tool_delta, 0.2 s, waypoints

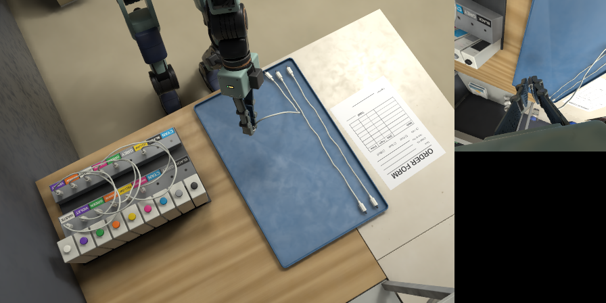R 59 962 333, 19 85 -49, 44 37 82, 12. Base. Camera 1160, 0 96 26, 100 0 0

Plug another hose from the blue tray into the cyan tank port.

R523490506496503518489 B500500500
